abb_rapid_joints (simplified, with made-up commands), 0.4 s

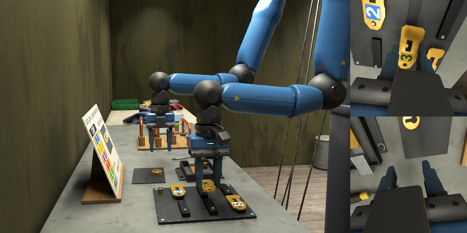R joints -14 17 78 0 -94 -75, 526 -106 77, 0 0 -100, 100 -1 0, 50. L joints 3 0 97 0 -96 -93, 435 234 61, 0 0 -100, -100 1 0, 35. Torso joints 845. Base. Camera 625 1065 356, -13 -98 -14, -99 13 -1
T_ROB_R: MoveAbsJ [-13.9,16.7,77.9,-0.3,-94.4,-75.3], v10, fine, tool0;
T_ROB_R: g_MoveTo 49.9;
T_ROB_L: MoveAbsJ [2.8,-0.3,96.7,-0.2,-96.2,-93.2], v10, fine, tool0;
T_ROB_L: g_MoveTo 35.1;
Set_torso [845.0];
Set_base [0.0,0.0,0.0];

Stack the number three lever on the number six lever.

T_ROB_L: MoveAbsJ [-14.7,0.0,96.3,0.1,-96.2,-75.6], v300, fine, tool0;
T_ROB_L: g_MoveTo 0.0;
Set_base [0.0,0.1,0.0];
